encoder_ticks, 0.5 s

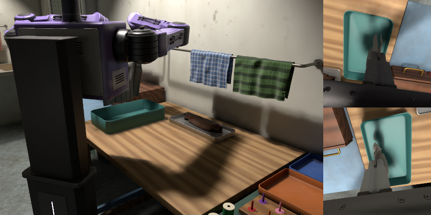R joints 94 15 96 73 -48 -120 -46, 555 -24 292, 0 1 -100, -57 -82 0, 3. L joints 106 41 86 121 -42 -108 79, 388 91 292, 0 0 -100, 58 82 0, 3. Torso joints 821. Base. Camera -803 -587 536, 90 29 -32, 30 -95 -1
3112,2220,3137,2884,1506,685,1529,3,3249,2519,3026,3430,1568,816,2948,3,821,0,0,2048

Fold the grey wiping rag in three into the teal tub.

3112,2219,3137,2883,1506,684,1530,4,3249,2520,3026,3430,1568,817,2947,5,821,0,0,2048
